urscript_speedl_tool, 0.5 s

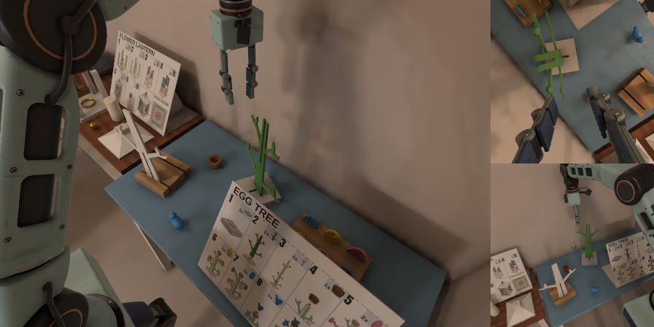R -11 388 564, 3 100 -5, -90 1 -44, 44. Base. Camera 780, 1 76 65, 100 -1 0

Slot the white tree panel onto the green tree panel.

speedl(in_tool([-0.181, 0.142, 0.045, 0.03, 0.19, -0.29]), a=5)
rq_move(174)
set_base([0.000, 0.000, 0.000])
